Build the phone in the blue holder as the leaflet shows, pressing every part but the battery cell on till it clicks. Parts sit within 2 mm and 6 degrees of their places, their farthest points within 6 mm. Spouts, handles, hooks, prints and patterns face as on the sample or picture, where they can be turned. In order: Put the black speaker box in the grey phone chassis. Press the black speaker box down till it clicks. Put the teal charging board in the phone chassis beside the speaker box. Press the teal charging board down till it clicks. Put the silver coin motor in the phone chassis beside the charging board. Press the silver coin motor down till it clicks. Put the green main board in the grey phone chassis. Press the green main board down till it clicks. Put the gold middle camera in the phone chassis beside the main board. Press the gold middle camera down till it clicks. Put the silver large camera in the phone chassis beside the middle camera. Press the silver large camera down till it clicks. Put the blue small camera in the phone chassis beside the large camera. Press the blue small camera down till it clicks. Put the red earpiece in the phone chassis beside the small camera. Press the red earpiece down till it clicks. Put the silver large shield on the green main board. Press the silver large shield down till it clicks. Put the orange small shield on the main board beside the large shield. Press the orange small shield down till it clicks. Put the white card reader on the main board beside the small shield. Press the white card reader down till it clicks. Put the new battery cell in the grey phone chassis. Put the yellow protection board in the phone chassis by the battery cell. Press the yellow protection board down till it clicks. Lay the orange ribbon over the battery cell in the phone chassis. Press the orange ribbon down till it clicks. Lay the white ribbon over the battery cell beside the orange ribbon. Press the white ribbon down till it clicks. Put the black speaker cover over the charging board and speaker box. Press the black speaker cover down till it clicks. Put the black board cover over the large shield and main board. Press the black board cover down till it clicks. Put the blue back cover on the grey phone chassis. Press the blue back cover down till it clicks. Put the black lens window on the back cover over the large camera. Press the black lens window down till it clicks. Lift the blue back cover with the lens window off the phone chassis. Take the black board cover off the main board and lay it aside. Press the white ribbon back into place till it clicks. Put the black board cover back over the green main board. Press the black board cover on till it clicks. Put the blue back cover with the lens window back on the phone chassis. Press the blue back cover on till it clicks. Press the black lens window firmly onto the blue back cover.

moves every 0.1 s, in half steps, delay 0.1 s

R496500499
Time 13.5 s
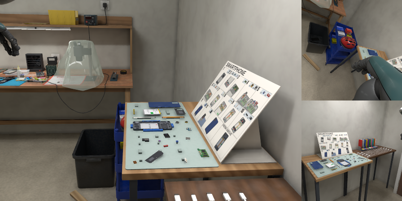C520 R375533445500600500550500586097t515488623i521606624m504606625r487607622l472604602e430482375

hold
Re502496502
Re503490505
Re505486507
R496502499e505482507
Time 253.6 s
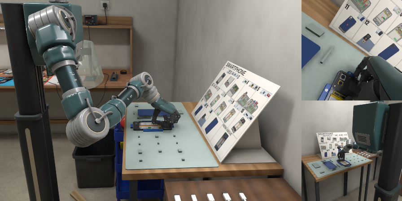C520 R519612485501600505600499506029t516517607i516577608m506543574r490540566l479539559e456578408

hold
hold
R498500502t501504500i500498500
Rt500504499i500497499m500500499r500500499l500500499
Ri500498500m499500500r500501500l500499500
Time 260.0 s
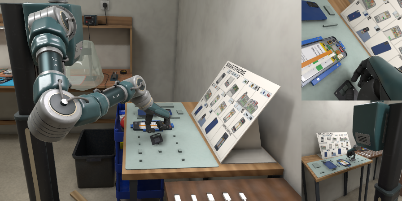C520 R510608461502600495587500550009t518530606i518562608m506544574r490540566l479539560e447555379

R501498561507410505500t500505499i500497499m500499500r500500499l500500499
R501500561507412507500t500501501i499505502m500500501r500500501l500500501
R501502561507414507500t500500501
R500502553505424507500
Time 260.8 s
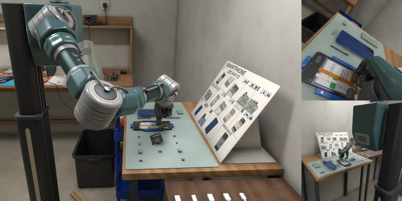C520 R510608481495600501502499600006t517532606i518561607m506544574r490540566l478539560e469553390

R498500502500500500500
hold
R496498501t500497500i499503500
R490496498498500502500t500492500i499509500
R481496492495500503500t499487501i498513500
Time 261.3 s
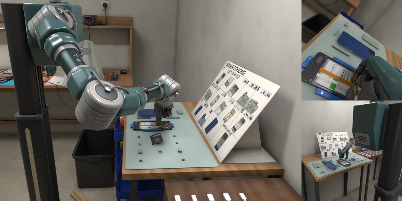C520 R510608481495600501500499600008t517531606i518563608m506544574r490540566l478539560e469553390

R464498485491500504500t498484504i498516504
R449498480489500504500t497486507i498514507
R439498477489500506500t498491506
R437498476488500508500
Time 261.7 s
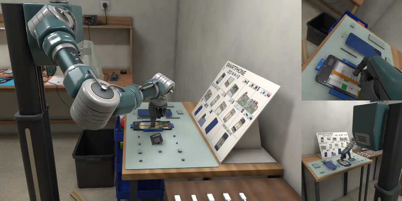C520 R502608477492600495500505600035t515513612i515582613m506544574r490540566l478539560e467552388

R439498477486500508500
R443498477487500506500
R457498482491500504500
R470498488495500505500
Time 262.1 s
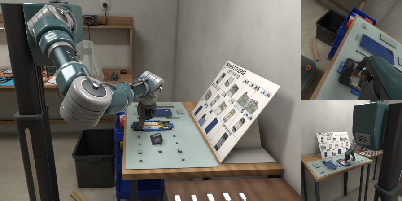C520 R491608472487598487500513599039t515511614i515584615m506544574r490540566l478539560e463549383

R485498495
hold
hold
hold
R499506504498498500500
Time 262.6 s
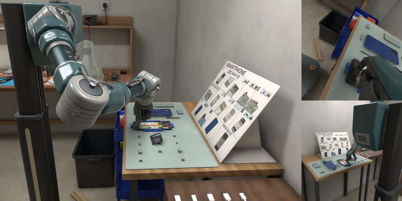C520 R488607471486598486500514599039t515511614i515584615m506544574r490540566l478539560e462548382

R499512504498498498500
R497512504
R498508502
R496504501
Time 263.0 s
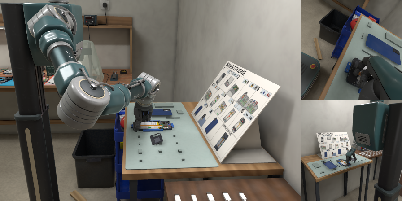C520 R488609471486598485499515599039t515511614i515584614m506544574r490540566l478539560e462549382

R494504501
R492502499i500500501
R492502499
hold
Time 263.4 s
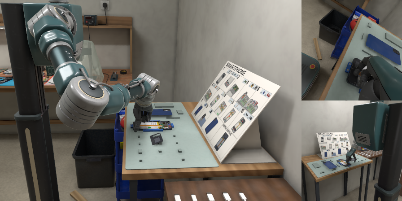C520 R488609471487598486499514599038t515511614i515583614m506544574r490540566l478539560e462549382

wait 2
R496500501
R498494502
R500490502i501500501
R504486503
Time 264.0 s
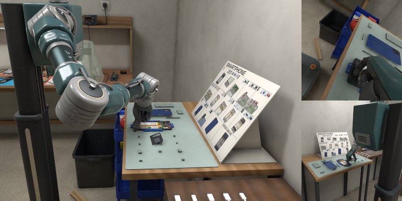C520 R487609471486598485499515599038t515511614i515583615m506544574r490540566l478539560e462549382

hold
Ri499500500
hold
hold
R504500503500512500500t501505493i501496493
